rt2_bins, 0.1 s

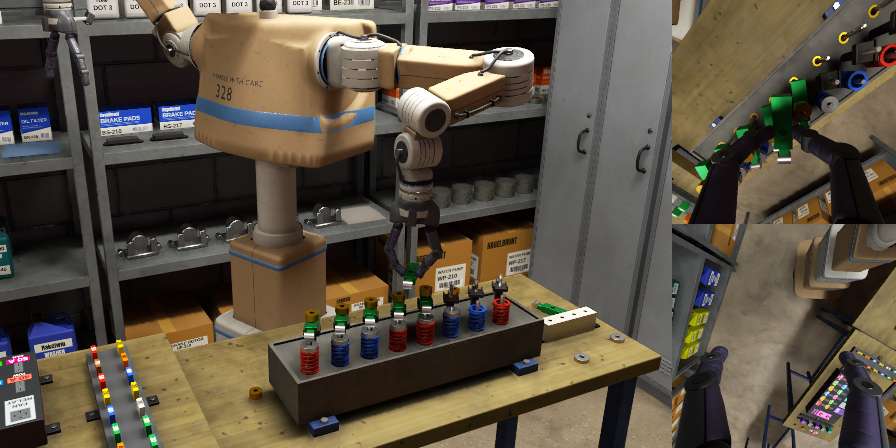R 311 -354 1334, 0 0 -100, 0 100 0, 126, tips 0 -74 146, 0 74 147. L 144 492 1033, 0 -1 -100, -43 90 -1, 16, tips 0 15 145, 0 -17 146. Base. Camera 1167 1137 1582, -73 -59 -35, -63 78 0

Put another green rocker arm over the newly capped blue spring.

0 128 128 128 128 128 128 0 128 128 128 128 128 128 116 135 126 128 128 134 253 128 128 128 128 128 128 128 128 128
